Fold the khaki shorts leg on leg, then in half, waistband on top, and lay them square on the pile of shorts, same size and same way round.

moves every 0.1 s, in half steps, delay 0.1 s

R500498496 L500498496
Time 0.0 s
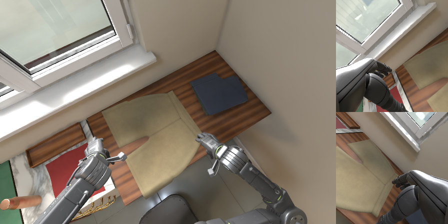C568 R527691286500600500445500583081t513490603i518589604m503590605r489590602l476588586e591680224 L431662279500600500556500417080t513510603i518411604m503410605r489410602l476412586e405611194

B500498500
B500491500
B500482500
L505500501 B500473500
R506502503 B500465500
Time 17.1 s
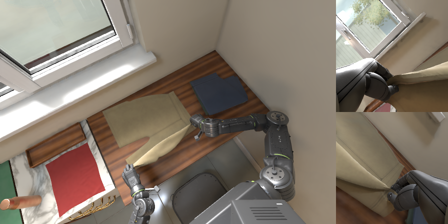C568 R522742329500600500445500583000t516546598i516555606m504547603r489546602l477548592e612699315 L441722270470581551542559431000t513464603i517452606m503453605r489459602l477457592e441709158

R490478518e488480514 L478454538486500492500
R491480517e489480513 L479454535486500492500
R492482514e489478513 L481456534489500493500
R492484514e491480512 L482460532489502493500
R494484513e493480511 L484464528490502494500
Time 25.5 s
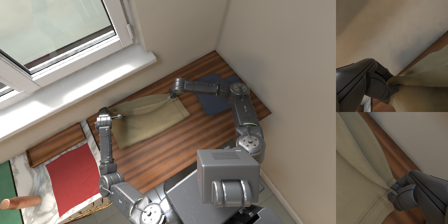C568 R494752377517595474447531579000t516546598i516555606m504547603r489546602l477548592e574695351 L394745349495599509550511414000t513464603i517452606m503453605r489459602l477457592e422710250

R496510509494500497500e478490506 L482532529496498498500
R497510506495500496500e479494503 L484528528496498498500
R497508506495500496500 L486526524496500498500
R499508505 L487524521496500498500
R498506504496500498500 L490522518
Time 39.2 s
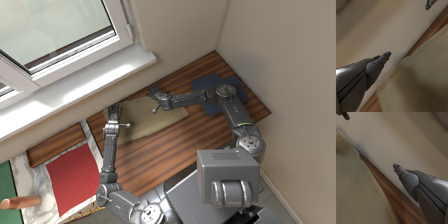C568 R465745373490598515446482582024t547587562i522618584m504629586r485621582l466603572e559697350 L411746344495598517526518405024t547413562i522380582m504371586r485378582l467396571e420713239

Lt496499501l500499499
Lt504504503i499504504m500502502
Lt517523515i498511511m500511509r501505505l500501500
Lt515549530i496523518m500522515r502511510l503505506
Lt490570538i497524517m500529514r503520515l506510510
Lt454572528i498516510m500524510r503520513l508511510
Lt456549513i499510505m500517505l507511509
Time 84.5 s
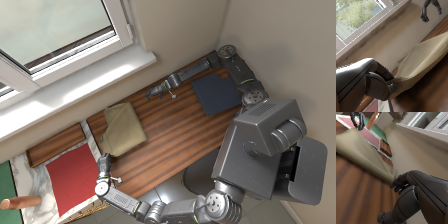C568 R463742372476597496404475485057t512505604i518574605m503574605r490574602l476575592e565685401 L400751286488585551519553417000t513460601i516448606m503451605r489456603l477455592e476714218

L501530497
L502526499
L502522499
L502514499
hold
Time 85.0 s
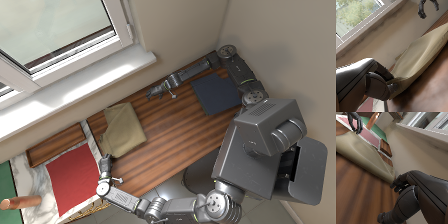C568 R463742372476597496404475485057t512505604i518574605m503574605r490574602l476575592e565685401 L400757286488585551519552417000t513460601i516448606m503451605r489456603l477455592e475715222

hold
hold
L501498497495502499500
L502498496492500498500t503483491i501518493m501507497r500499500l500498500
L502496496489500497500t500499499i501508497m500502499r500495500l500496500
L504498495487500498500t499511503i500501499m500498500r500493500l499492500e493488488
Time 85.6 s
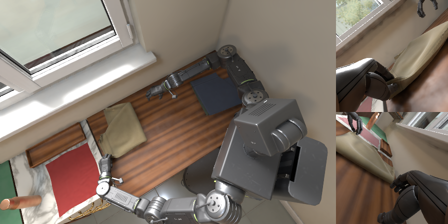C568 R463742372476597496404475485057t512505604i518574605m503574605r490574602l476575592e565685401 L400758285489586549519551416000t514460601i517448606m503451605r489456603l477455592e475714222

L503496494486500496500t498515503i499498499m500495500r500493499l500494499
L503498494486500496500t499513503i500498500m500497500l500495500
L503496494486500496500t499511501i500494500m500494500r500494500l500493500
L502496496487500498500t500504500i500497500m500497500r500496500l500495500
L502496496486500499500t500504500i500495500m500495500r500494500l500494500
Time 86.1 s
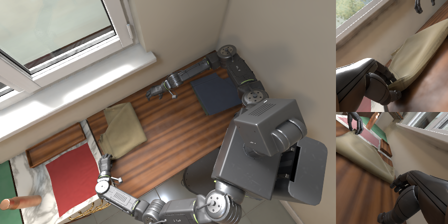C568 R463742372476597496404475485057t512505604i518574605m503574605r490574602l476575592e565685401 L400758284491591541520542412017t512476605i518447605m503446605r489447602l477445592e474712219

L504498495486500496500t500501500r500497500l500497500
L504498495486500496500t500505500i500495500m500495500r500494500l500495500
L504496495486500496500t500502500i500498500m500498500r500498500l500498500
L504496491t500504500i500497500m500497500r500497500l500497500
L505496488493500500500i500497500m500497500r500498500l500497500
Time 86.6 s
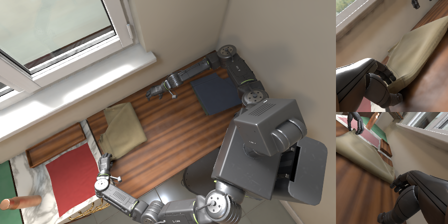C568 R463742372476597496404475485057t512505604i518574605m503574605r490574602l476575592e565685401 L400758283493594532521533408028t512481604i518440605m503440605r489439602l477438592e473710218

L507498484496498500500
L509498483497498499500t500502500r500498500
L509498483497498499500
L510496485497498499500i500499500m500499500r500498500l500499500
L511496484497496499500
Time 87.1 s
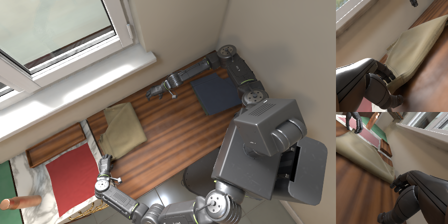C568 R463742372476597496404475485057t512505604i518574605m503574605r490574602l476575592e565685401 L401758280493596529522529407034t512484604i518437605m503437605r489437602l477435592e473710215

L511494484497496499500t501502500i500498500m500498500l500498500
L510490485497494499500
L511484487497492499500t500502500i500498500m500498500r500498500l500498500
L515474489497488499500
L516464491497486499500t500502500i500498500m500498500r500498500l500498500
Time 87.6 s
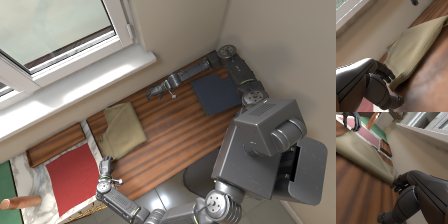C568 R463742372476597496404475485057t512505604i518574605m503574605r490574602l476575592e565685401 L403756277492596526526527407038t513486604i518435605m503435605r489435602l476433592e475710210

L518454494496486498500t500502500
L520452498496484498500t500502500i500498500m500498500r500498500l500498500
R502498499 L523456503499482498500
L523462507499478498500t500501500
L528470516499474498500t500501500
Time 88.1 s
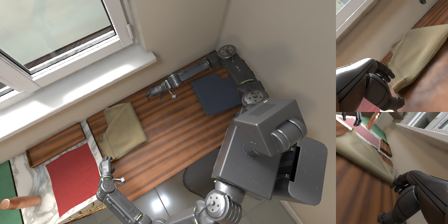C568 R463742372476597496404475485057t512505604i518574605m503574605r490574602l476575592e565685401 L406749276491597523536524410043t513488604i518432605m503432605r489432602l476430592e476707201

L537474527500470500500t500501500r500499500l501499500
L548476539500468500500
L559476549500466500500t500501500i500499500m500499500
L567478556500466500500
L571480562503464501500t500501500r500499500
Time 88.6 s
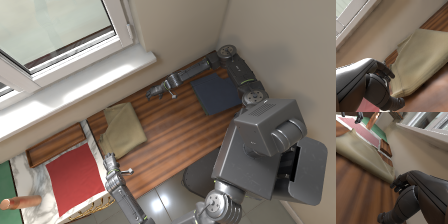C568 R463742372476597496404475485057t512505604i518574605m503574605r490574602l476575592e565685401 L413743282487597519553523419045t512489604i518432605m503432605r489431602l477429592e479706197

L573482566503464501500
L573484566503462501500t500501500i500499500m500499500l500499500
L572486564501462502500
L569490559500464500500e513550566
L564492553500464500500e513544569
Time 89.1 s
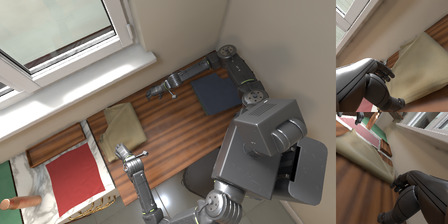C568 R463742372476597496404475485057t512505604i518574605m503574605r490574602l476575592e565685401 L428740295482597516572524435047t512491604i518431605m503431605r489430602l477428592e482716204

L559494549500466500500
L551496544500468500500
L551496547501472502500e502520563
L551490556504482502500e439446543
L537498536501484502500e382360516
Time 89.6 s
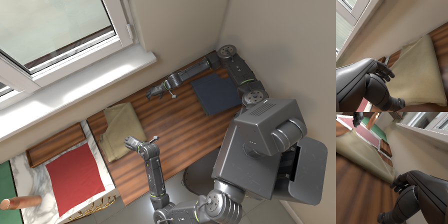C568 R464742373476597496404475485057t512505604i518574605m503574605r490574602l476575592e565685401 L439739305479597512585524454047t512491604i518431605m503430605r489430602l477428592e484723218

L524504516499484498500e365312512
L511512496498480497500e384298528
L514512496498478497500e410292564
L518510503498476497500e439298601
L519508509496474498500e467318621
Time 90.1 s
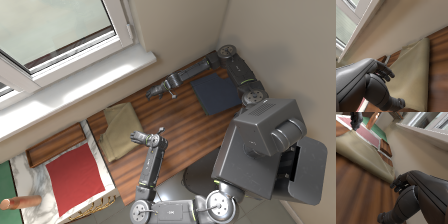C568 R463742373476597496404475485057t512505604i518574605m503574605r490574602l476575592e565685401 L446740312477597511590525464048t512491604i518431605m503430605r489430602l477428592e463693225

Re497502499 L519506512496472498500e493354627
Re494492501 L520506514497474499500e512390623
L523508515497476499500e523416610
L523508515497478499500e528438599
L520508514497478499500e529458585
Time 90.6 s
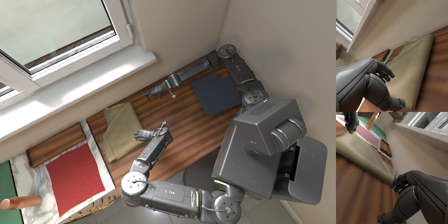C568 R463742373475597496404475485057t512505604i518574605m503574605r490574602l476575592e565684401 L450742315476597506595525479048t512491604i518431605m503430605r489430602l477428592e460665248

L520508514498480501500e528470572
L517510513500482500500e527480561
L517510513500484500500e525490555
L515508510500486500500e522494545
Le515496530
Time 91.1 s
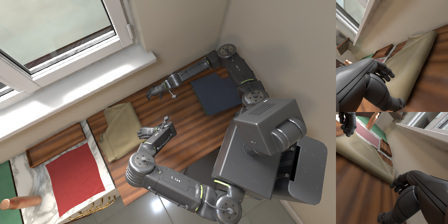C568 R464742373475597496404475485057t512505604i518574605m503574605r490574602l476575592e565684401 L454745318476597502597524492048t512491604i518431605m503430605r489430602l477428592e465658263

L505502501
hold
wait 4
L502500496
hold
L500500496
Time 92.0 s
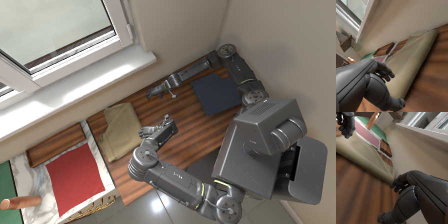C568 R464742373475597496404475485057t512505604i518574605m503574605r490574602l476575592e565684401 L455746319476597501597524496048t512491604i518431605m503430605r489430602l477428592e467657267

hold
hold
hold
R486498492502498499500 L497500499500498500500t500501500r500499500
R469498490 L494504501499496498500i500499500m500499500l500499500
R452500486501498497500 L488506503
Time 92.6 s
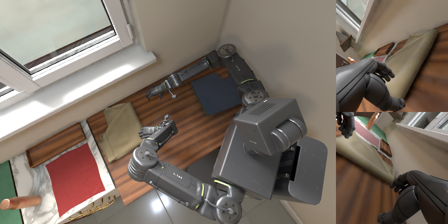C568 R463742373476597496404475485057t512505604i518574605m503574605r490574602l476575592e564684401 L455746319476597501597524496048t512491604i518431605m503430605r489430602l477428592e467658267

R443502485501498497500t500501500i500499500 L483508503501494497500
R437502484501496497500 L483510503501494497500
R433502481m500499500r500499500 L483510503501494497500t500501500i500499500r500499500
R431506480502494499500 L483512503501494497500
R431508480l501500500 L483514503501492497500t500501500m500499500l500499500
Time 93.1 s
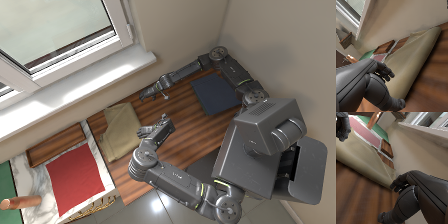C568 R452743370478597496404477483056t513505604i518573605m503574605r490574602l476575592e553684397 L452748320477597500597523500049t512492604i518430605m503429605r489429602l477427592e467660267

R433510481502494499500 L483516503501492497500
R436514482501494497500t500501500i500499500 L485518502501492497500t500501500i500499500m500499500r500499500
R442516483501494497500 L488518500501492497500
R444518484t500501500r500499500l500499500 L492520498501492497500
R452520486502496499500m500499500l499500500 L495520499
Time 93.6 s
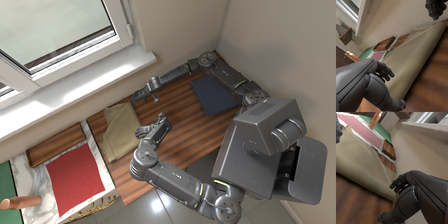C568 R438746366480598495405479479055t513506604i518573605m503573605r490573602l477575592e539685390 L448751321480598499598520505051t512493604i518428605m503429605r489428602l477426592e467663267

R460522487502494499500l499500500 L496520498
R468524489 L498520497500498500500e502514508
R473528490 L498520497e503512510
R482534492 L501520497
R484540493 L502518499
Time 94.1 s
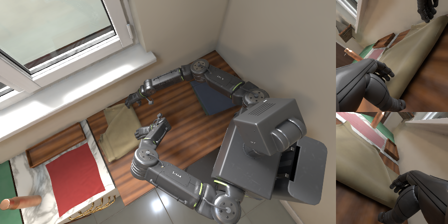C568 R430751364481598495405480475054t513506604i518572605m503572605r490573602l476575592e530689382 L447756321481598498598520508052t512493604i518428605m503428605r489428602l477426592e467667268

R490542494 L502516499
R492538495 L501512497
R497526495 L501508497
hold
R502504496
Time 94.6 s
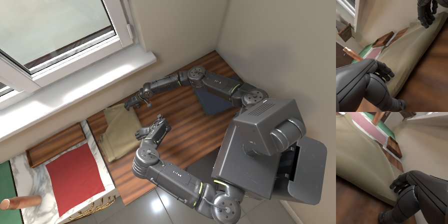C568 R427759363481598495405480475054t513506604i518572605m503572605r490573602l476575592e527695377 L447759321481598498598520508052t512493604i518428605m503428605r489428602l477426592e468669269

R503502498
hold
hold
R502504499499500503500t500503500i500498500m500499500r500495500l500495500 L499502498499500503500t500497500i500502500m500501500r501505500l500505500
R501504497499500505500t501511500i500494500m500497500r500494500l500493500 L498502497500502504500t501490499i500506500m500503500r501506500l500506500
Rt501523497i500488499m500494499 L498504497500502507500t502478497i500512500m500506500
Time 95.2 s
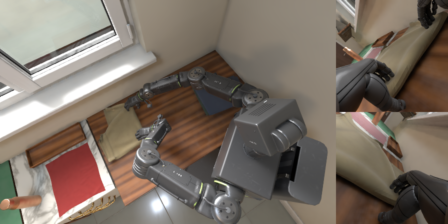C568 R427759363481598495405480475053t513506604i518572605m503572605r490571602l477573592e527695376 L447759321480598498598520508052t512493604i518428605m503429605r489429602l477428592e468669269

R498506497500500507500t502528495i499487499m500493499r500496500l500497500 L496504498500504507500t502475495i499514499m500508499r500504500l500503500
R495502496500500507500t502528491i499484497m500489498r500494500l500495500 L495500499500504507500t502475493i499516497m500510498r500506500l500505500
R498498497498500508500t499489502i500501501m500499501r500497500l500498500 L496498498500504507500t499510502i500499500m500501500r500502500l500501500
R498498497498500508500t499482504m500500501 L498498497500502507500t498518504m500500501l500501500
R498500497498500508500t499481504i501503501m500499501r500498500l500499500 L496500498500502507500t497519504i501497501m500501501r500501500l500502500e499512498
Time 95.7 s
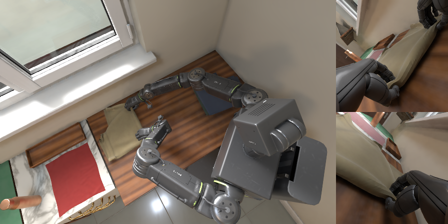C568 R426759363476597494406476475016t514532600i517559604m503562604r490563602l477565592e528697376 L446759321476597498597525506016t515468601i517441604m503438604r490437602l477435592e468670270

R495500496498500508500t499493502m500497501e499510491 L494500497501502509500t499507502
R498502497498500508500t499498501i500497500r500497500l500498500 L494502497501504509500t500499500i500501500l500501500
R498504497499500510500t500501500m501500500r500495500l500494500 L494504497499504510500t500497500i500501500r500505500l500505500
R497506495497500511500t500512498i499493499m500498499r500494500l500494500 L494504497500504512500t500487497i500506499m500502500r500505500
R495506496498500513500t502523493i499488497m500495498l500495500 L494504497501504513500t501477493i499512497m500505498
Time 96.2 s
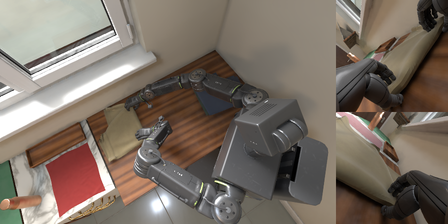C568 R425759363471595492408470476029t513518604i518560605m503560605r490560602l477562592e528698376 L445759321470595499595530504030t513482604i518439605m503439605r490439602l477438592e468671270

R494504494496500514500t502524492i500487496m500493498r500497500l500497500 L495502499501502513500t503467485i499518494m501510497r500503500l500502500e511506519
R497498495497500515500t503528486i500483494m500490497r500496500l500497500 L496500498500502516500t504472486i499517494m501510497r499503500l500503500e518496527
R500500496496500516500t503521489l500497500 L498500497499502519500t503481490i500515495r499504500l500504500e524496537
R499500498496500516500t503520490i499484494m500492498r500496499l500497500 L495500499500504516500i500516495m500508498
R499502498496500514500t503520489i499483493m501491497r500495499l500496500 L495502499500504512500t503481490i500518494m500509498r500504500l500503500e517500525
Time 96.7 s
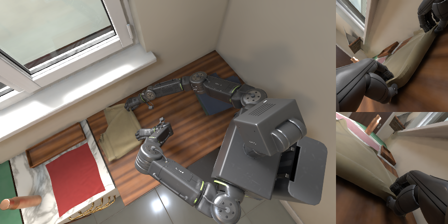C568 R423759362462592490411461477003t514538599i518553604m503554604r490555603l476555592e530703374 L443759320460592499592540502004t514461599i517446604m504445604r489445602l477444592e471671274

R499500498499500510500i499482493 L495500499500504507500l500503500
Rt503521488i499481493m500491497r500495500l501497500 Lt502480488i499519493m500510497r500504500l500503500
Rm500491497 Lt502479488i498520493l500503500
Rm500490497r500495499
Rr501492497l500498500 Lm501510496r501503500
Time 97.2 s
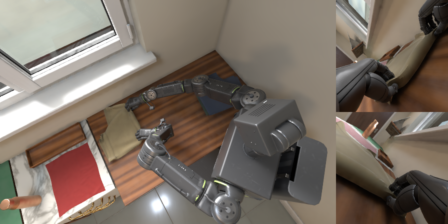C568 R423760362456589488414454477002t514538600i520552605m504553604r489553603l477551592e532708373 L443759321455589500589545500002t515462600i517446605m503447605r489449603l477449592e473670277

Ri497481492 Lt503478487i501521492r501503500l500502500
Rt503523487i496480492m500490496 Lm501511496
Lt503477487r500503499
Rt503524486m500490496r500495498l500499500
Ri503479491 Lt503476486i502521491m500511495r500503499l500501500
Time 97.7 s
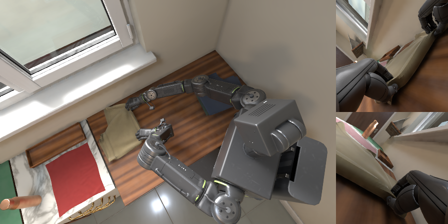C568 R423760362456589488414454477002t513538601i513552605m503551604r490549602l477549592e532708373 L443759321455589500589545500002t514461600i515447605m504447605r489450603l477451592e473670277

Li502522491
R502500499m501490496l500499500
Rt502525485 Lr500503499
Ri496479491
hold
Lr501503499
hold
Rm499489496
hold
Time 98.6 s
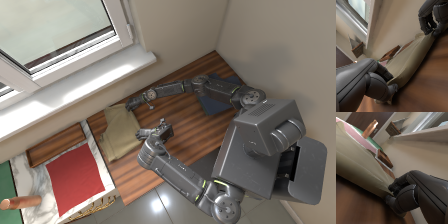C568 R423759362456589488414454477001t516538601i521552606m504551605r490549602l477547592e532708373 L443759321455589500589545499002t514461601i515446605m503447605r489451603l477452592e473670277

Ri496478490l500499500
Rm501489495
hold
Ri499477490
hold
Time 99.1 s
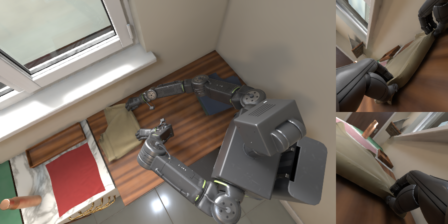C568 R423759362456589488414454477001t515538601i517552606m503551605r490548602l477546592e532708373 L443759321455589500589545499002t514461601i515446605m503447605r489451603l477452592e473670277

R501498497 L501498497
R500490493 L500490493
R498482489501500497500t502526484 L500482488
R499472487501500495500 L501474486501500497500
R498466485501500495500 L500470484500500496500
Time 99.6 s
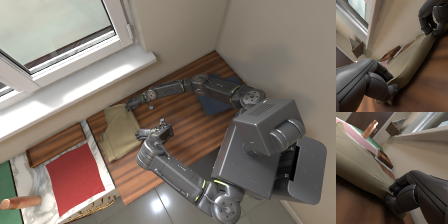C568 R423758362456589488414455477001t516538601i519552606m504550605r490548601l477546592e532707374 L442758320455589500589545499001t514461601i515446605m503447605r489451603l476452592e472669276

R500462484501500495500r500497499 L499464482499500494500
R499458482500500493500 L497462483500500493500
R498456480500502493500 L494458482500500493500m501511495e482470469
R495454480500502493500e477434511 L493456481500500493500
R494452478503502494500r501497499e476436507 L492454479
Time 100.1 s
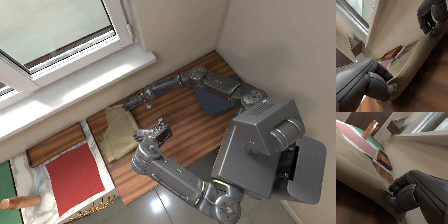C568 R422751359460591489412459477001t516538601i519552606m504550605r489546601l477546592e530697378 L442751317459591500591541499001t514461601i515446605m504448605r489451603l476452592e470662272

R493450476503502494500e477446504 L491452477500502493500
R492448475503502494500 L489450477500502493500
R491446473500502493500 L486448476500502493500
R489444474500504493500 L485446474500502493500
R491444473500504493500l500499500 L485446474499502494500e486458445
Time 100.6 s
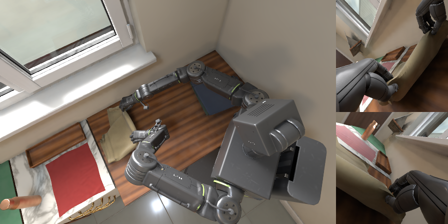C568 R420742355465593491410463478001t516538601i519552606m504550605r490546601l477546592e526686379 L440741313464593501593536498001t515461601i515446605m504448605r489451603l476452592e467653264

R494442474502504492500 L487444473498502492500e484466437
R495440475502502492500 L488442475498502492500e488466440
R500440477502504492500 L488440475500504493500e493460441
R505438481500506493500 L490440476500506493500
R510436482501508495500 L492438475500508493500
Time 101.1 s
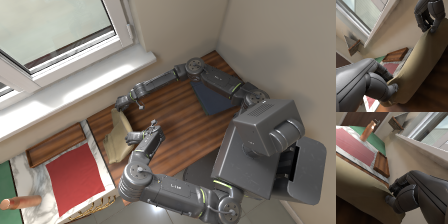C568 R418730350470595493407469479001t516538601i519552606m504550605r490545601l477545592e523680379 L437730308469595501595531496001t515461601i515446605m504448605r489451603l476452592e464645252

R511436484501508495500m500490495 L494436474499508494500
R510436482501508495500 L495436473499508494500
R510438482500508493500 L495436475499508494500e512456449
R510438482500508493500 L497438479499508494500e514458452
R511438484501510495500i497477490 L497440483499508494500e517460458
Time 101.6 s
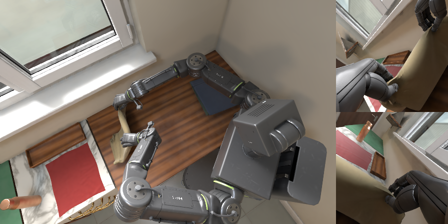C568 R420718347473596495405473484001t516538601i519552606m503550605r490545601l477545592e523673380 L435718303473596503596527490001t515461601i515447605m504448605r489452603l477452592e466636240

R511440487500510496500t502527484 L500442488500510496500e513470460
R511442491500512496500 L501444495500510496500e507484457
R516446495500512496500m501489495 L503446498498512497500e502494457
R520448498501512497500t502527483i497476489 L504448500498512497500
R524450502501512497500 L507452500499514498500
